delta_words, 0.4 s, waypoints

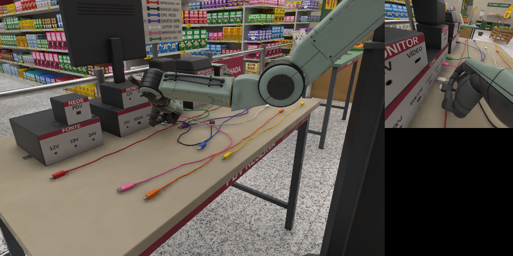R -131 336 893, -37 87 33, 65 -1 76, 5, tips 22 38 128, 25 72 131, 8 54 76, -14 51 67. Base. Camera 365, -1 37 93, 100 3 0

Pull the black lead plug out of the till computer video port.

R right 8 up 7 near 77 ccw 18 tipright 1 close 5t503521489i503478487m500500500r500500500
